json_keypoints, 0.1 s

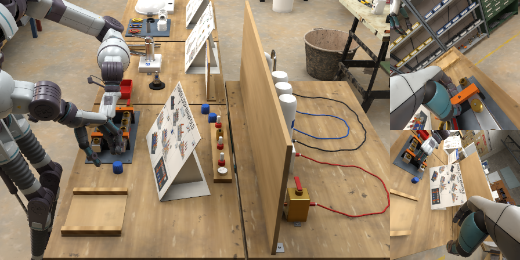R 488 -589 335, 37 -30 -88, 58 82 -4, 52, tips 21 22 153, 30 94 155, 6 94 155. L 412 -108 84, 4 -1 -100, 4 100 -1, 23, tips 22 -38 153, 30 -82 155, 5 -81 155. Base. Camera 732 -1712 1185, 2 83 -56, 100 -2 1
{"right": {"points": [443.5, -553.0, 440.5, 467.6, -618.6, 336.6, 509.1, -560.0, 334.0], "thumb": [21.1, 21.9, 153.3], "index": [29.7, 94.2, 154.8], "middle": [5.9, 93.9, 154.5]}, "left": {"points": [407.4, -106.6, 203.8, 413.0, -86.3, 83.7, 411.4, -128.8, 84.0], "thumb": [21.6, -38.4, 152.9], "index": [29.6, -81.6, 154.8], "middle": [5.3, -81.0, 154.9]}, "base": [0.0, 0.0, 0.000]}

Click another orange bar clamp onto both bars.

{"right": {"points": [443.4, -552.6, 440.1, 467.5, -618.3, 336.2, 509.0, -559.6, 333.6], "index": [29.6, 94.3, 154.2], "middle": [5.9, 93.7, 154.3]}, "left": {"points": [407.5, -105.9, 203.7, 413.1, -82.0, 83.6, 411.3, -132.1, 84.0], "thumb": [21.6, -32.3, 152.9], "index": [29.6, -85.6, 154.8], "middle": [5.3, -86.0, 154.9]}, "base": [0.1, 0.1, 0.000]}
